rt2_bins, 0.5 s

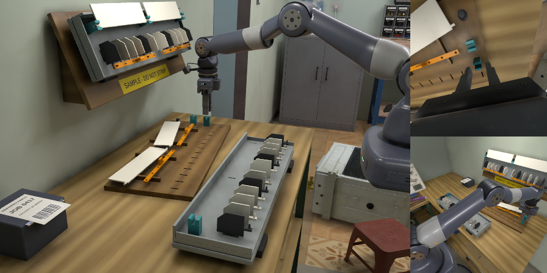R 697 -193 74, -1 0 -100, 11 -99 0, 33. Base. Camera 265 1096 467, 30 -89 -34, -94 -33 2

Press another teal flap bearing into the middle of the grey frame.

0 128 129 128 128 128 128 178 128 128 128
